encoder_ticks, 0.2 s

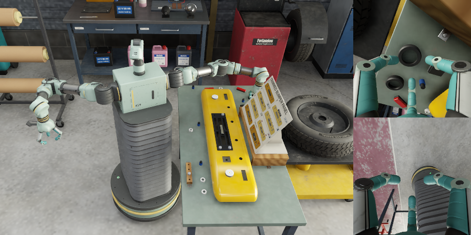R joints 99 137 -86 128 -135 128 -2, 60 -559 129, 0 0 -100, -61 79 0, 54, tips 0 -35 136, 30 17 136, -30 17 136. L joints 112 107 -113 49 -125 103 -140, 102 818 37, 0 -2 -100, 62 -79 1, 63, tips 0 40 142, 34 -20 142, -34 -20 141. Torso joints 323. Base. Camera 1492 -407 1382, -70 31 -65, 39 92 2
3174,3606,1069,3507,516,3501,2024,54,0,-35,136,30,17,136,-30,17,136,3323,3262,761,2608,627,3217,455,63,0,40,142,34,-20,142,-34,-20,141,323,0,0,2048

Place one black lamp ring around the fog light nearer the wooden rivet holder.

3174,3607,1069,3507,515,3501,2024,54,0,-36,136,30,17,136,-31,17,136,3354,3238,707,2576,655,3189,463,63,0,40,142,34,-20,142,-34,-20,141,323,0,0,2048
